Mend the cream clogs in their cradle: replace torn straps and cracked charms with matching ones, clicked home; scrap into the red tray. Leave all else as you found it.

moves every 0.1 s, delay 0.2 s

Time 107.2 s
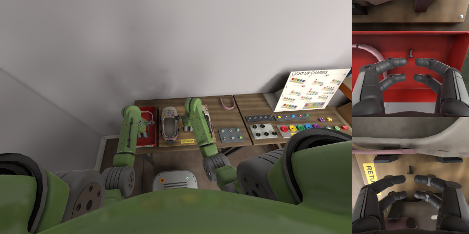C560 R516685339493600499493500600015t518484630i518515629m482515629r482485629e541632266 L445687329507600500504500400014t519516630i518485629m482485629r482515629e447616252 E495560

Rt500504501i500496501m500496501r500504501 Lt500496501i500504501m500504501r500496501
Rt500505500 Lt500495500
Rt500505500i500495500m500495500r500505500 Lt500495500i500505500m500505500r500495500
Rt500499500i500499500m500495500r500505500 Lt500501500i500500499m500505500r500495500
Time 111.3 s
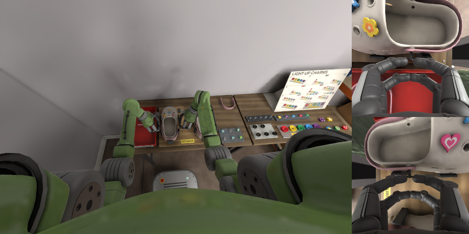C560 R508677337461589478493521598009t518487631i518512631m482506629r482494629e543629274 L466677334541591497509493401010t519513631i518487631m482494629r482506630e446612259 E495560

R495499498 L505499499
R496500499 L504499499
Ri500490494
hold
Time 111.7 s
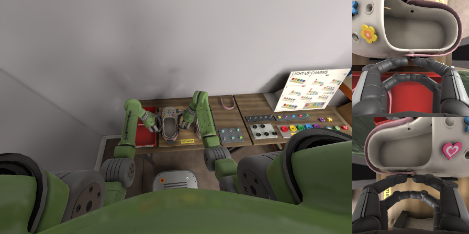C560 R505677336461589478493521598009t518487631i518512631m482506629r482494629e542629274 L469677334541591497509493401010t519513631i518487631m482494629r482506630e447612259 E495560

hold
Lt500496498i500507496m500503498r500496498
Lt500497499i500505497m500502500r500498499
hold
Lm500502499
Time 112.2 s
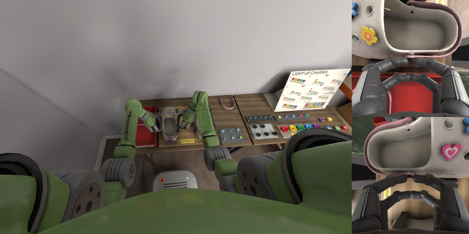C560 R505677336460589478493521598009t518487631i518512631m482506629r482494629e542629274 L469677334541591497509493401010t519513631i518487631m482493630r482506630e447612259 E495560

Li500506497
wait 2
R500499499500499499500t500503499i500495498m500497499r500503499 Lt500499499i500503498m500501499r500499499
Rt500501500i500499500m500499500r500501500 Lt500499500i500501500m500501500r500499500
R499500499500500500500t500499500i500501500m500501500r500499500 Lt500501500i500499500m500499500r500501500
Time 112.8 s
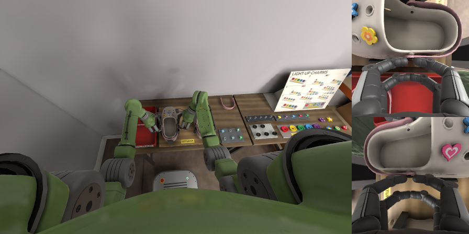C560 R505677336460589478493521598009t518487631i518512631m482506629r482494629e542629274 L469677334541591497509493401010t519513631i518487631m482493630r482506630e447612259 E495560

Rt500498500i500502500m500502500r500498500 Lt500502500i500498500m500498500r500502500
Rt500497500i500503500m500502500r500498500 Lt500503500i500497500m500497500r500503500
R500499499t500496500i500504500m500503500r500497500 Lt500504500i500496500m500497500r500503500
Rt500493500i500505500m500509500r500492500 Lt500507500i500495500m500492500r500509500
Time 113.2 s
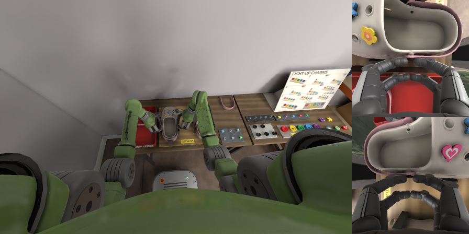C560 R505677336461589478492521598010t518486631i518513631m482507630r482493630e542629274 L469677334541591497509493401011t519513631i518487631m482492630r482507630e447612259 E495560

Rr500492501 Li500498499
Rm500507501r500493501 Lt500505500
Rt500498500i500500499 Lm500497501
hold
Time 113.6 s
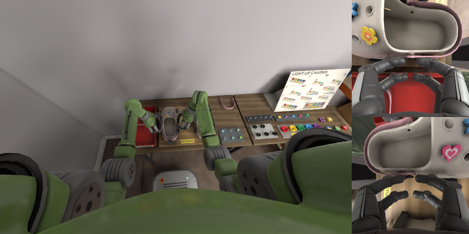C560 R505677336461589478492521598021t518480631i518518631m482514630r482486630e542629274 L469677334541591497509493401021t519519631i518482631m482486630r482514630e447612259 E495560

Lr500501500
Rt500501500 Lt500499500
R501500499 L499500499
R504500499 L497500499t499498500
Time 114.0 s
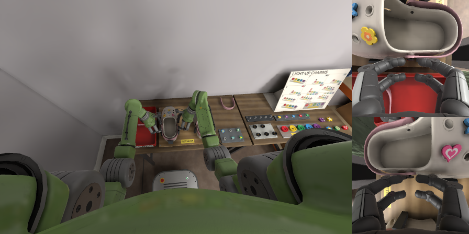C560 R505677336461589478492521598023t518479630i518518630m482517631r482483631e542629274 L469677334541591497509493401023t519522631i518483630m482483631r482517630e447612259 E495560

R507501498t500502500 L493500498500501501500t500498500
R508501498t500506500i500495500m500495500r500505500 L492501498500501502500t500494500i500505500m500505500r500495500
R506502498 L494502498500501503500t500494500
R504501498500501500500t500505500m500495500r500505500 L497501498500501502500t500495500m500505500
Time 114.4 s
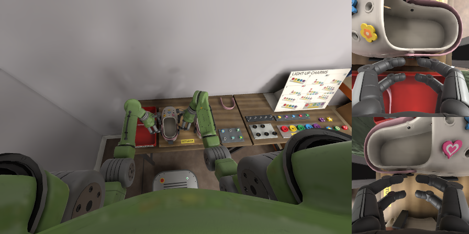C560 R507677336461589478493521598021t518481630i518518630m482517631r482483631e542629274 L467677334540591497508493401021t518519631i518483630m482483631r482517630e446612259 E495560

Rt500504500i500495500m500495500r500505500 L499500498500501501500t500496500i500505500m500505500r500495500
Ri500495500m500495500r500505500 Lt500497500i500505500m500505500r500495500
Rt500503500i500495500m500495500r500505500 Lt500497500i500505500m500505500
R499500500t500504500i500495500m500495500r500505500 L502499500t500496500i500505500m500505500r500495500
